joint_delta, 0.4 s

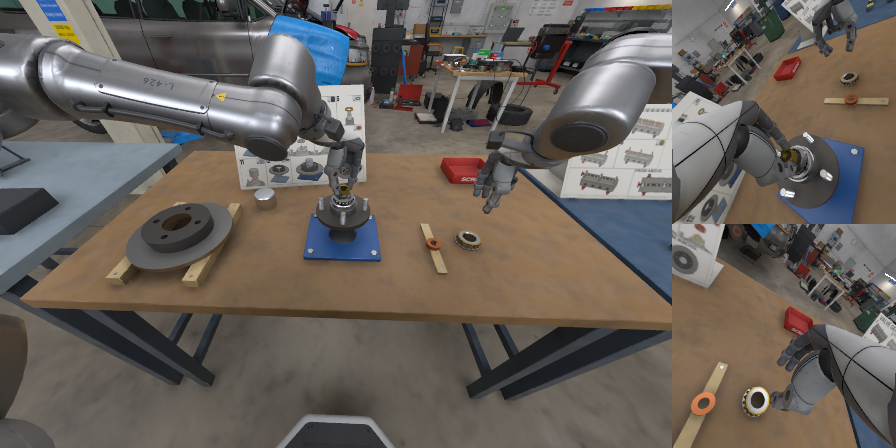R joints 119 88 -107 118 -100 67 -110, 549 -309 126, 0 0 -100, 97 -26 0, 42, tips 14 22 134, 26 80 135, 7 80 135, -11 43 71. L joints 106 57 -82 128 77 -58 63, 549 -2 152, 0 0 -100, -76 65 0, 9, tips 15 -31 134, 19 -65 135, 7 -47 73, -11 -44 65. Torso joints 529. Base. Camera 139 2 414, 74 3 -67, 3 -100 0

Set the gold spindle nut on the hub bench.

R532483530478546546484501t500500500i500500500m500500500r500500500 L520480490512464423656491t502480494i502519492m500499495r500499496
